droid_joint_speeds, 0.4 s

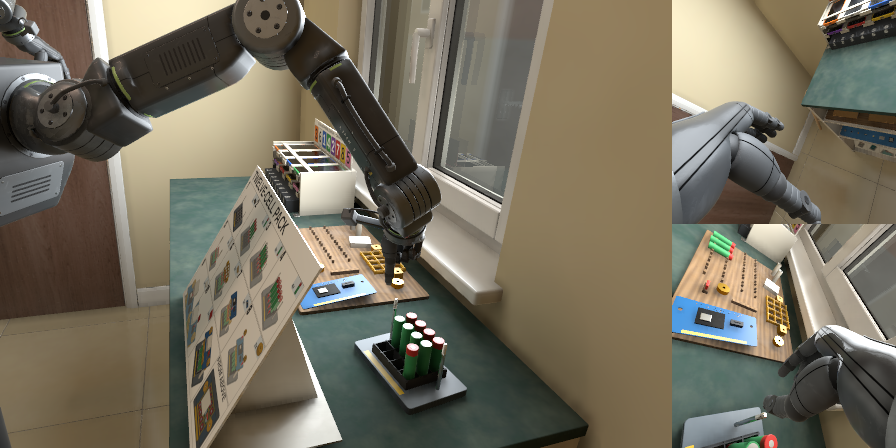R joints 151 52 103 86 -110 -65 -134, 223 -659 134, 4 2 -100, 100 7 4, 14, tips 12 20 105, 12 58 106, 6 36 62, -8 34 55, -18 33 50. L joints -11 129 31 126 98 -57 60, 446 227 348, 0 0 -100, -100 0 0, 81, tips 13 10 103, 18 -89 104, 3 -90 105, -11 -90 102, -24 -88 86. Torso joints 704. Base. Camera -478 -746 500, 90 24 -38, 28 -96 6

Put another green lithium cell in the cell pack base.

[-0.21, -0.22, 0.62, 0.22, -0.01, 0.34, -0.06, 0.82, 0.000, 0.000, 0.000, 0.000, 0.000, 0.000, 0.000, 0.000, 0.000, 0.000, 0.000, 0.000, 0.000, 0.000, 0.000, 0.00, 0.00, 0.00, 0.00, 0.00, 0.00, 0.00, 0.00, 0.000, 0.000, 0.000, 0.000, 0.000, 0.000, 0.000, 0.000, 0.000, 0.000, 0.000, 0.000, 0.000, 0.000, 0.000, 0.000, 0.000, 0.000, 0.000]
